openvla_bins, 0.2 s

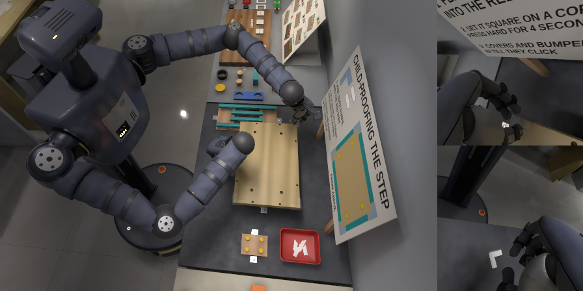R 5 58 1039, 13 52 84, -79 -47 41, 7, tips 18 31 106, 18 63 108, 6 43 74, -10 40 66, -21 39 60. L 300 -96 1071, -8 56 82, -77 49 -41, 11, tips 15 -33 124, 24 -59 124, 6 -60 125, -10 -43 56, -22 -42 51. Base. Camera 1035, -7 -53 -85

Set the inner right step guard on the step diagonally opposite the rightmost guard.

115 120 153 123 106 73 19 128 128 128 128 128 128 128 128 128 128 128 128 128 128 128 128 128 128 128 128 128 0 128 128 128 128 128 128 128 128 128 128 128 128 128 128 128 128 128 128
